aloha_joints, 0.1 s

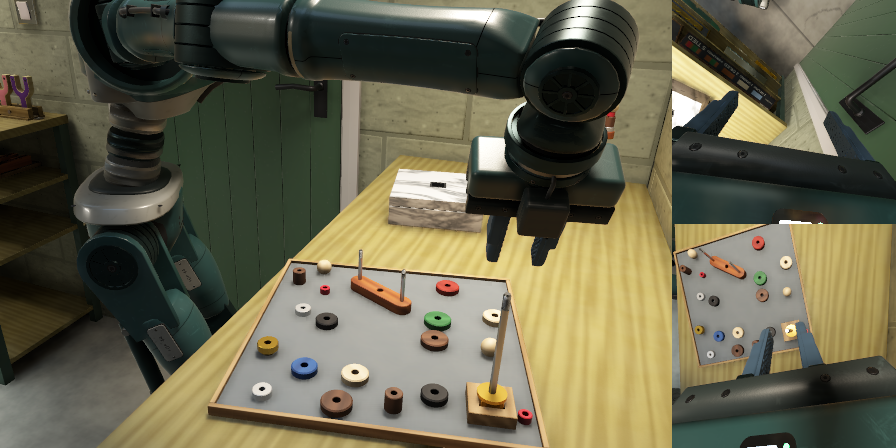R joints 100 68 -108 34 -53 98 -107, 446 -600 211, 13 47 -87, 96 -29 -1, 30. L joints -5 111 21 122 116 -91 37, 330 350 305, 0 0 -100, 0 100 0, 110. Torso joints 454. Base. Camera 220 -1041 436, 11 91 -40, 99 -12 1
[-0.088, 1.942, 0.368, 2.121, 2.026, -1.596, 0.643, 1.00, 1.749, 1.185, -1.884, 0.589, -0.930, 1.706, -1.860, 0.27, 0.454, 0.000, 0.000, 0.000]

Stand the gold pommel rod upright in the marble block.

[-0.088, 1.942, 0.368, 2.121, 2.026, -1.596, 0.643, 1.00, 1.693, 1.164, -1.873, 0.515, -0.893, 1.691, -1.892, 0.27, 0.455, 0.000, 0.000, 0.000]
